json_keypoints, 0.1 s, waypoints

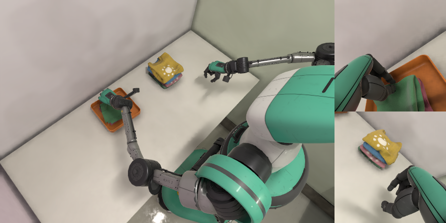R 395 -301 135, 5 0 -100, 100 8 5, 13, tips 15 27 125, 15 67 125, 6 43 74, -10 40 66, -21 39 60. L 697 163 48, 24 1 -97, -97 -3 -24, 0, tips 12 -39 124, 16 -53 126, 7 -45 63, -10 -43 56, -22 -42 51. Base. Camera 158 403 992, 26 -39 -88, -72 -69 10
{"right": {"points": [388.4, -300.7, 254.4, 378.1, -302.4, 133.7, 411.4, -299.7, 135.4], "thumb": [14.9, 26.7, 124.5], "index": [15.2, 67.3, 125.5], "middle": [6.1, 43.1, 74.0], "ring": [-9.7, 40.3, 66.2], "little": [-21.1, 39.0, 59.8]}, "left": {"points": [667.7, 161.6, 164.4, 687.3, 162.4, 45.6, 706.7, 163.0, 50.5], "thumb": [11.7, -39.1, 124.2], "index": [16.5, -52.6, 125.9], "middle": [6.6, -44.8, 62.9], "ring": [-10.2, -43.4, 55.8], "little": [-21.8, -41.7, 51.1]}, "base": [0.0, 0.0, 0.000]}

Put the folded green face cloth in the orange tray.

{"right": {"points": [388.4, -300.2, 253.8, 377.6, -301.9, 133.1, 411.9, -299.1, 134.9], "thumb": [14.9, 26.3, 124.5], "index": [15.1, 66.8, 125.4], "middle": [6.2, 43.3, 73.5], "ring": [-9.7, 40.4, 66.3], "little": [-21.4, 39.3, 59.1]}, "left": {"points": [669.8, 159.4, 160.9, 688.4, 160.0, 41.9, 707.8, 160.5, 46.6], "thumb": [19.1, -70.9, 109.0], "index": [23.6, -19.4, 107.9], "middle": [6.7, -44.6, 63.0], "ring": [-10.3, -43.0, 55.8], "little": [-21.4, -41.7, 51.0]}}
